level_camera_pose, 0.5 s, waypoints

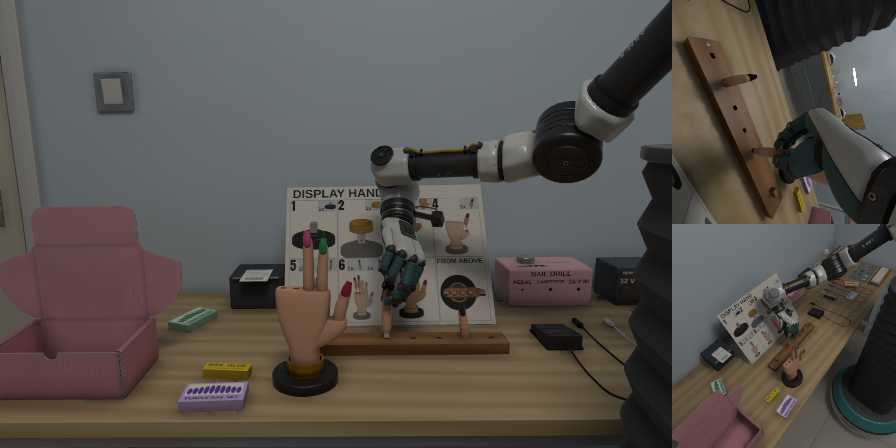R 91 292 848, -41 90 -16, 37 0 -93, 7, tips 16 33 125, 24 54 125, 7 57 126, -10 40 63, -21 39 57. Base. Camera 387, 0 18 98, 100 2 0
R523573462459590484537500407007t500500500i500500500m500500500r500500500l500500500 B500500500

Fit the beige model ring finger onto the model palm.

R513541462457590509480500402000t500504499m500496498
